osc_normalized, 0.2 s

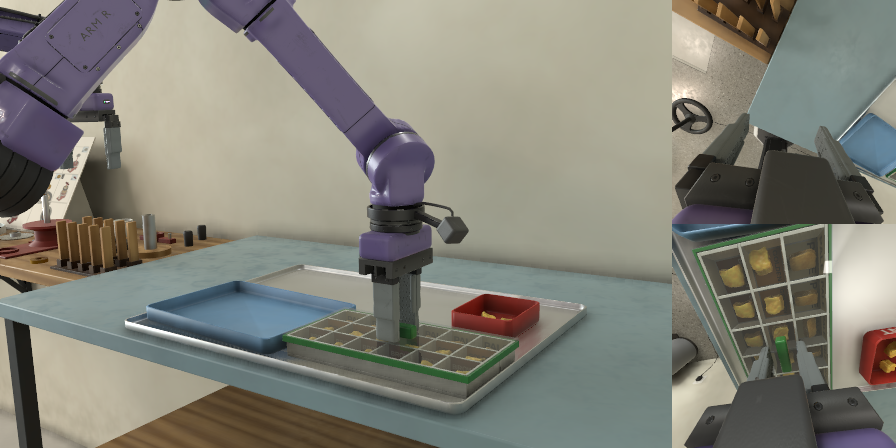R 331 -602 48, 0 0 -100, 95 -30 0, 36. L 586 38 230, 0 0 -100, 0 -100 0, 94. Base. Camera -494 -815 327, 93 33 -17, 33 -94 -3

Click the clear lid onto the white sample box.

[0.003, -0.003, 0.165, 0.000, 0.000, 0.000, 0.24, 0.000, 0.000, 0.000, 0.000, 0.000, 0.000, -1.00, 0.000, 0.000, 0.000]
